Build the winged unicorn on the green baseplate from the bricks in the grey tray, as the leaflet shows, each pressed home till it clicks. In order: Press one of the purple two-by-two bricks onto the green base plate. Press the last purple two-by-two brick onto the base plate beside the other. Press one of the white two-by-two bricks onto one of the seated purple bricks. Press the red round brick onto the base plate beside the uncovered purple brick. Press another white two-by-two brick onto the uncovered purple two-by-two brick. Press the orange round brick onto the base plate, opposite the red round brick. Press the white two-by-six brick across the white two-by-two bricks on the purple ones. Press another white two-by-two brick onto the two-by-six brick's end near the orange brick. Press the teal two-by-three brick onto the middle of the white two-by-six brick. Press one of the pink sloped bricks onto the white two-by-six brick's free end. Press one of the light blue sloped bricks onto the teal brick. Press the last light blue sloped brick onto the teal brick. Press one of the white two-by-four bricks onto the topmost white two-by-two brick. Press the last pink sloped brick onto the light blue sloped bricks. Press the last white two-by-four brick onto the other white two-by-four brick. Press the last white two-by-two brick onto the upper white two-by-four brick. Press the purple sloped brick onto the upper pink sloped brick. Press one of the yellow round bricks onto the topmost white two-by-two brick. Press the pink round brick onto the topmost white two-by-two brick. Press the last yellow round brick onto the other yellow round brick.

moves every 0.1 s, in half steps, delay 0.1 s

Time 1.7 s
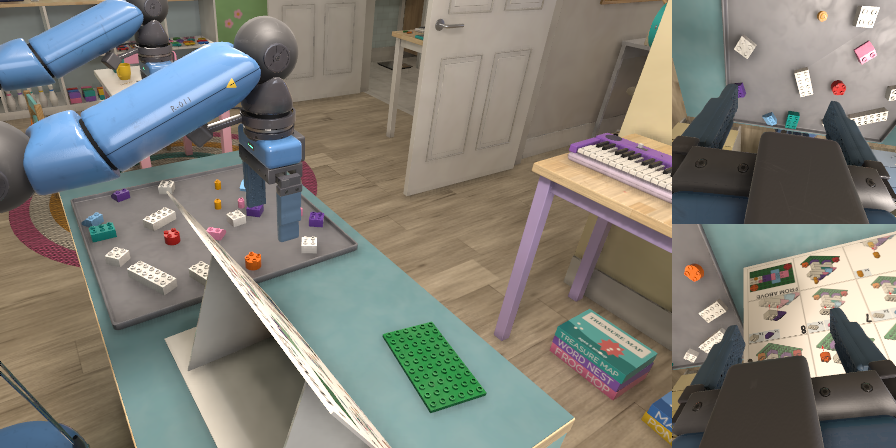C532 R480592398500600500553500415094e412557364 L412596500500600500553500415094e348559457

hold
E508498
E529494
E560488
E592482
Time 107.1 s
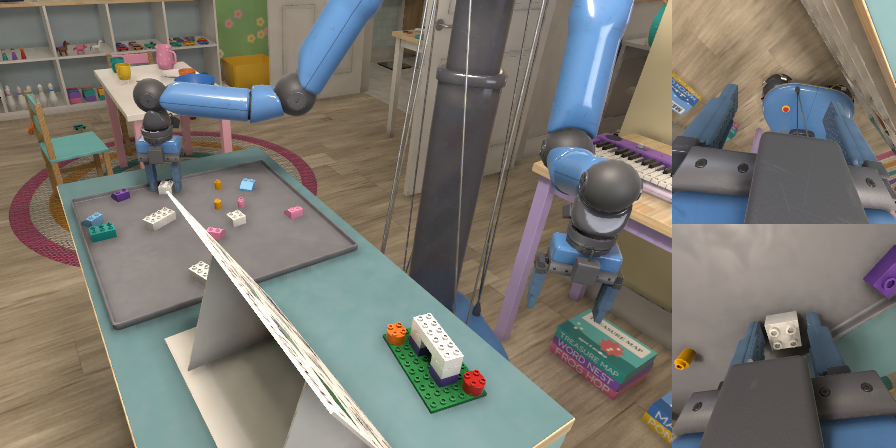C532 R401645517500600500400500495047e480586528 L600634404500600500404500529094e620594478

R500500500500500500460
hold
R500500500500500500460
R500498500500500500469
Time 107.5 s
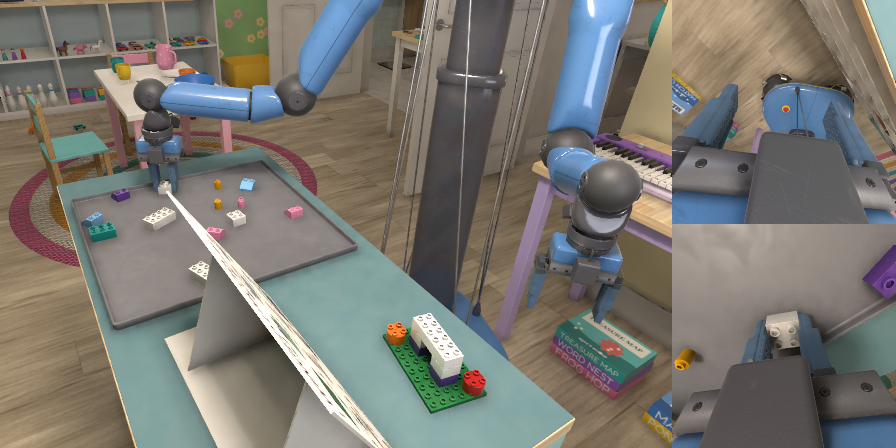C532 R400645517500600500400500495031e480586528 L600634404500600500404500529094e620594478

hold
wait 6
R501478502
R506454498
R525450477500506500500
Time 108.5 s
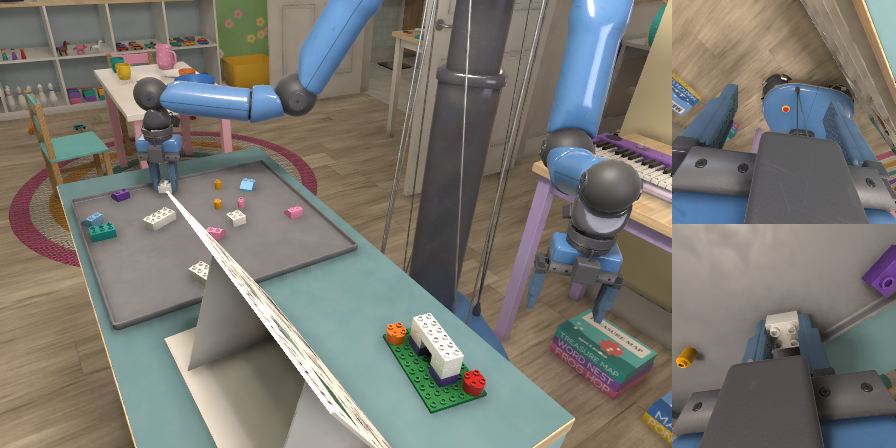C532 R401642517500600500400500495030e480586528 L600634404500600500404500529094e620594478

R549456456500514500500
R566468441500518500500
R576484432499520498500
R579492429499520498500
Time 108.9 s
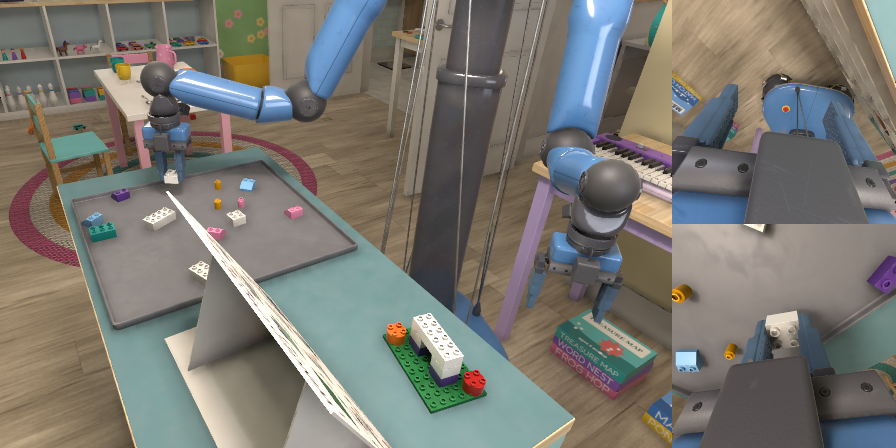C532 R412633506499600500400499505030e490591525 L600634404500600500404500529094e620594478

R577494430499520498500
R578494432499520498500
R579494429498520501500
R579494429495522504500
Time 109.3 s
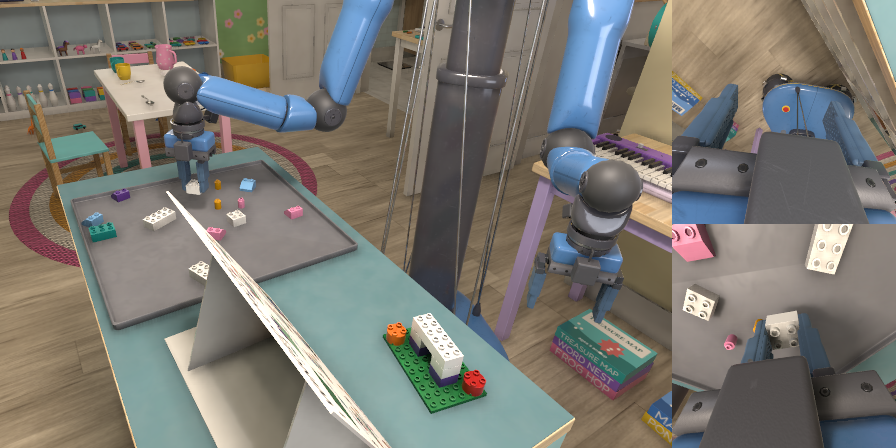C532 R430632491499600500402499521030e501594523 L600634404500600500404500529094e620594478

R576492428494522507500
R576492428494520502500
R579494429496518500500
R579494429497520499500
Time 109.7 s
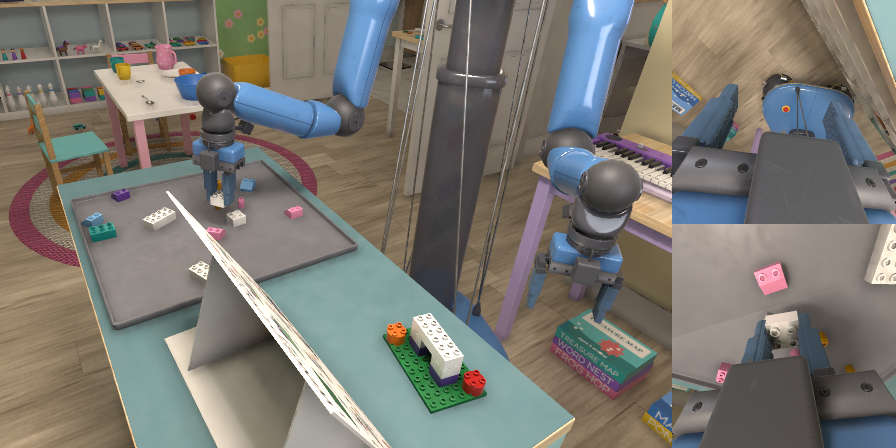C532 R447630475496600497407497536030e510596523 L600634404500600500404500529094e620594478

R577494430497520497500
R577494430495520498500
R579494429495520498500
R578492427493520499500
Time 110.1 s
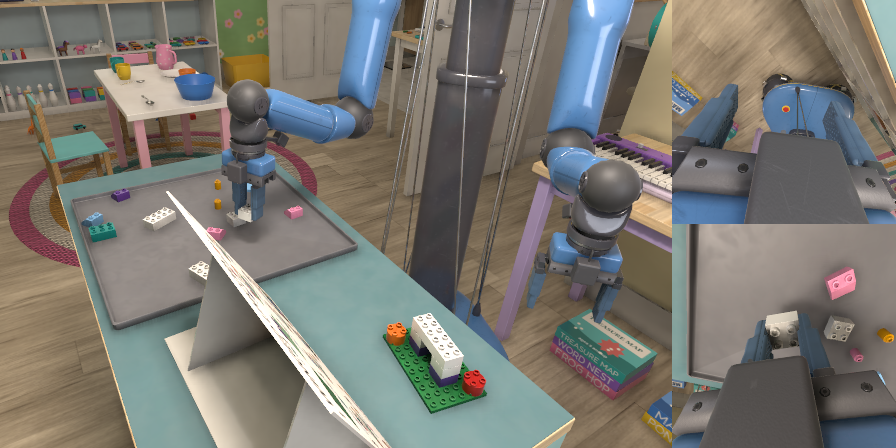C532 R464629459496600496414498550030e514596521 L600634404500600500404500529094e620594478

R578492425491520499500
R578494427493520499500
R579494429498520494500
R577492430501520493500
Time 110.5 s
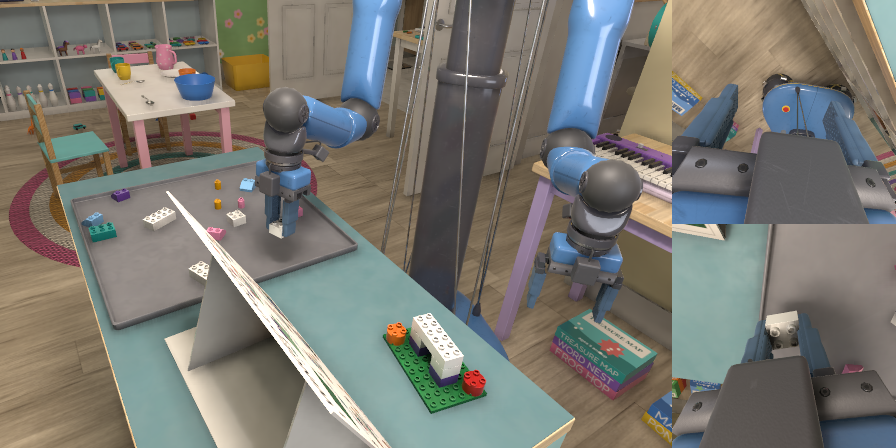C532 R482627443495600492423501563030e516595515 L600634404500600500404500529094e620594478

R577492430504520494500
R579494429504520494500
R579492429502520495500
R579492429501520497500
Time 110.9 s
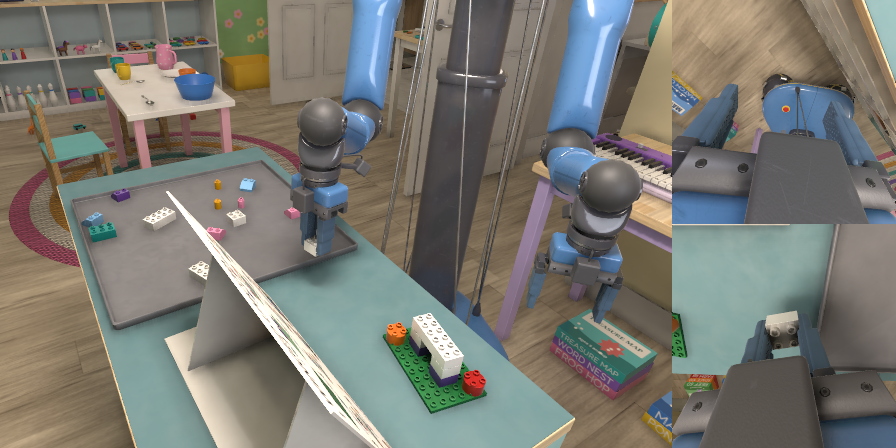C532 R500626428498600496434502575030e518592503 L600634404500600500404500529094e620594478

R578492432503520497500
R578492432506520498500
R578492432506518498500
R578492432504518498500
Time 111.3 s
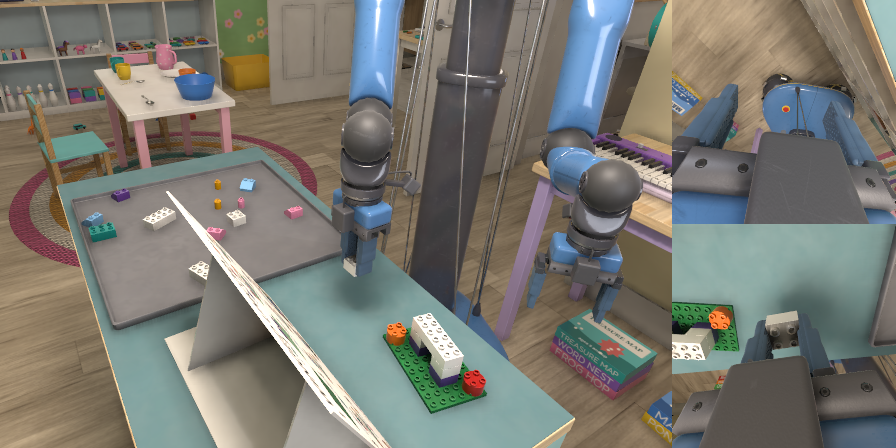C532 R515624414499600499444501583030e521587492 L600634404500600500404500529094e620594478

R578494432499520498500
R574498433497520499500
R566504441498518501500
R550512454500514500500
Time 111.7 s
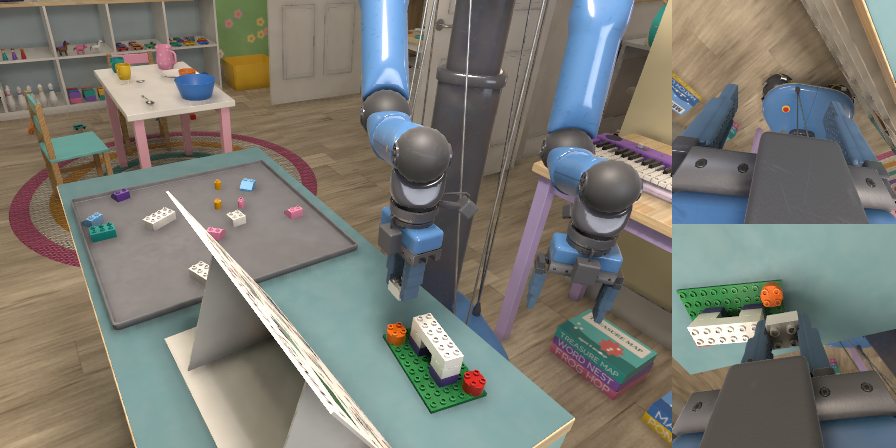C532 R534624397500600500459499591030e529575475 L600634404500600500404500529094e620594478

R531518470499510498500
R514512486
hold
R499500503
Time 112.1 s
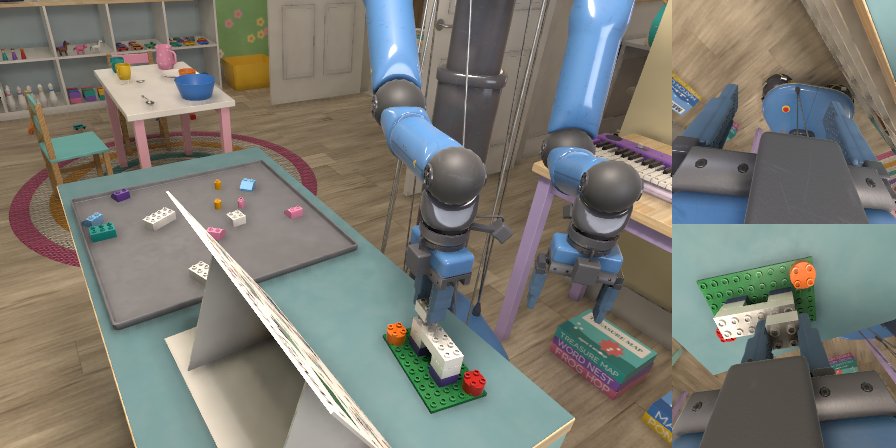C532 R540627392500600500465500594030e531572471 L600635403500600500404500529094e620594478

hold
hold
hold
hold
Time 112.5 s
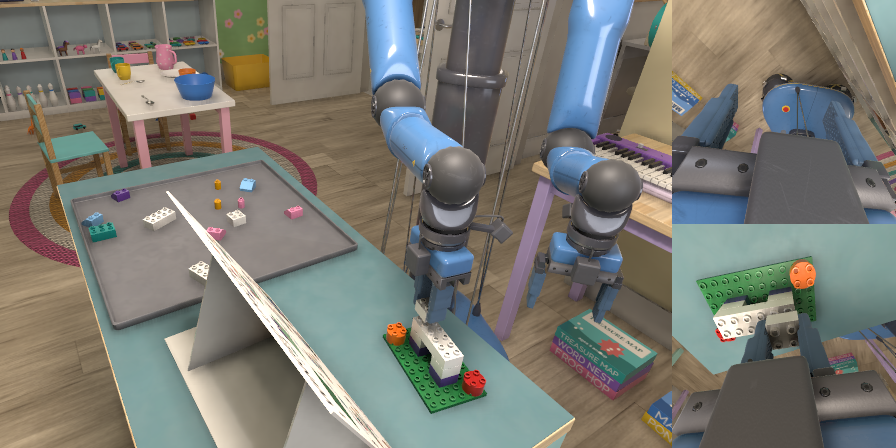C532 R540627392500600500465500593030e531572471 L600634404500600500404500529094e620594478

R499504498
R499510498
R499510498
R499510498
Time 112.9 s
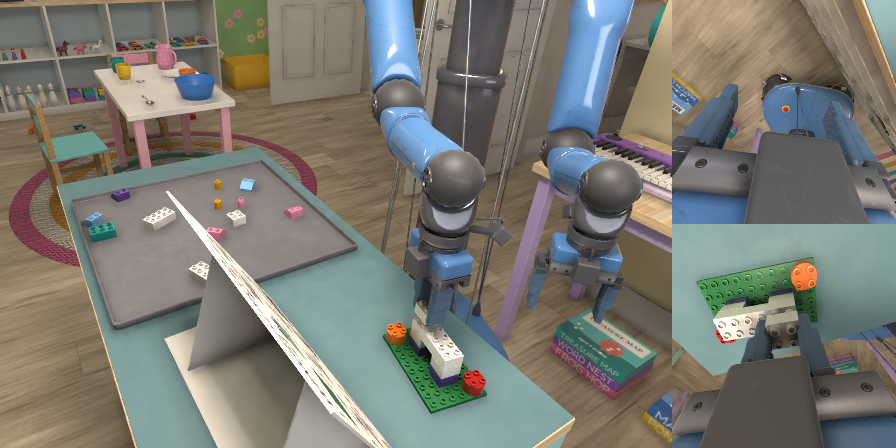C532 R540628392500600500464500593030e531572471 L600634404500600500404500529094e620594478

R500510500
R500510500
R501512502
R501518502
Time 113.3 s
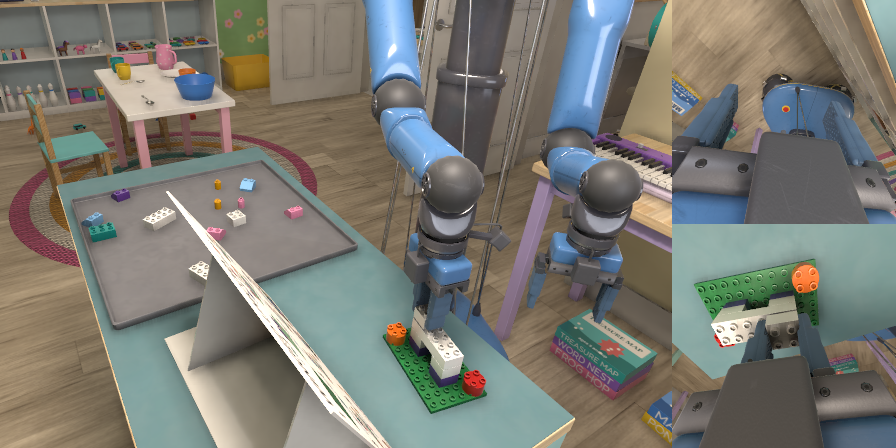C532 R540630391500600500464500593030e531571471 L600634404500600500404500529094e620594478

R501518502
R501514502
hold
hold
R501506502
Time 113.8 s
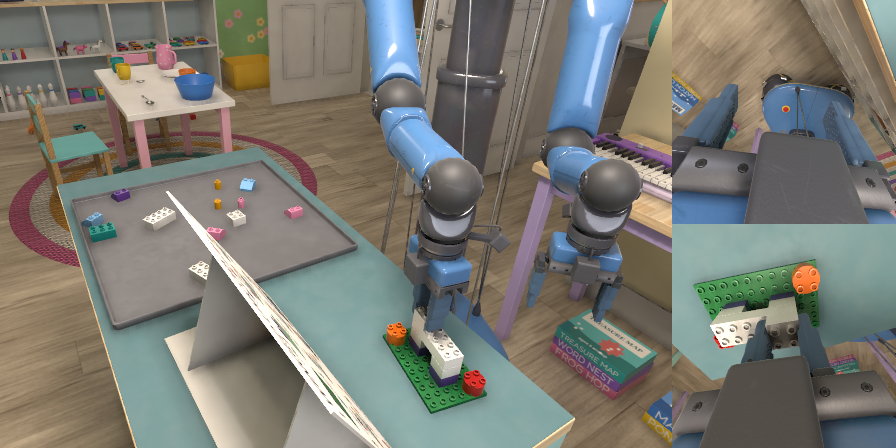C532 R540630391500600500465500593030e531571471 L600634404500600500404500529094e620594478

R501502502500498500510
R501500502500498500509
hold
hold
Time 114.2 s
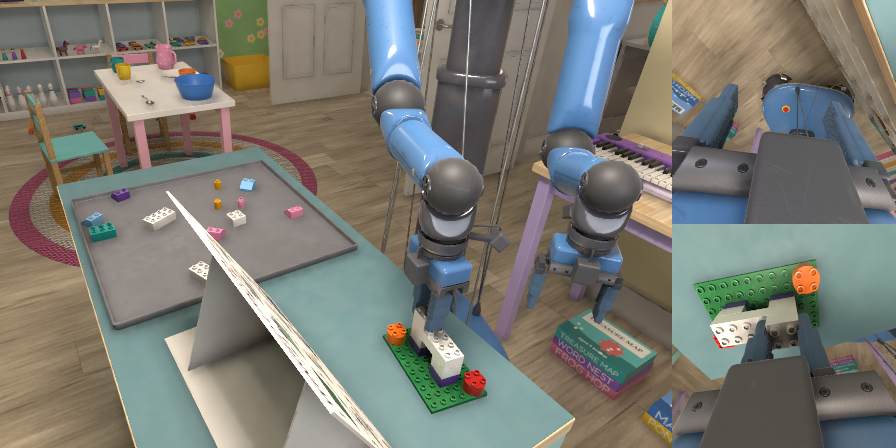C532 R540630391500600500464500593039e531572471 L600635403500600500404500529094e620594478

R500496500
R500476500
R496454502
R481444516501500502500
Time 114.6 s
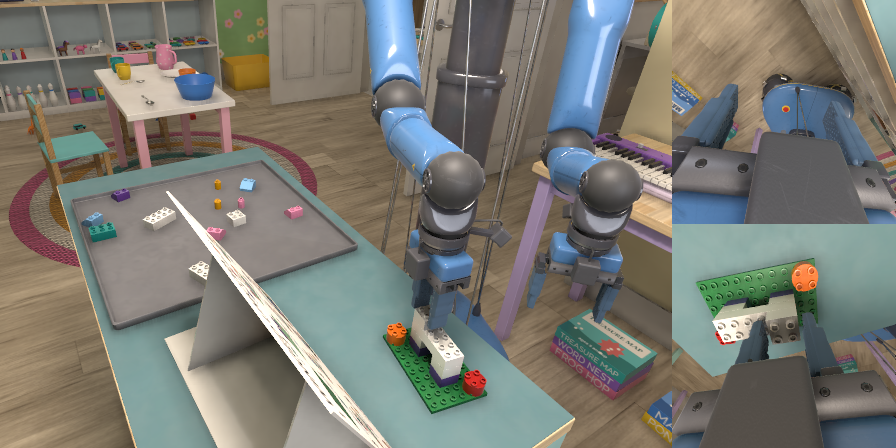C532 R540625391500600500464500593039e531572471 L600634403500600500404500529094e620594478

R460448534501500502508
R438470549499498503500
R419492561498496505500
R412504566496496506500
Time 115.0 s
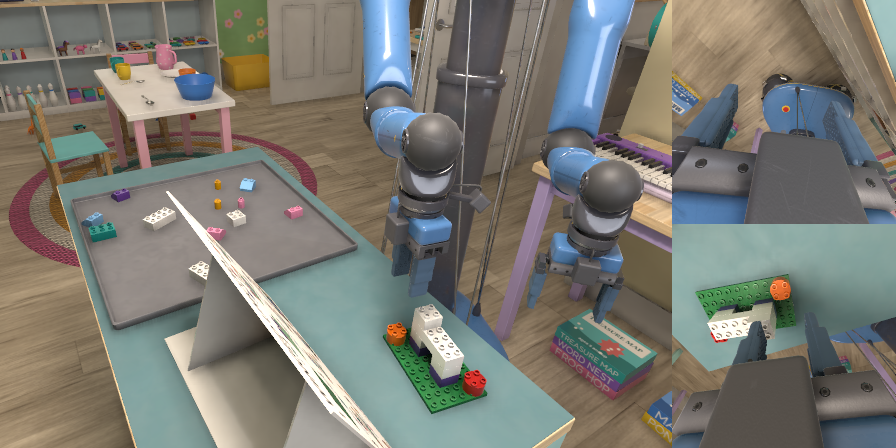C532 R527618401498600498462501593047e526580480 L600634404500600500404500529094e620594478

R411508562493498505500
R410508560493498505500
R410508560494498507500
R409508558496498506500
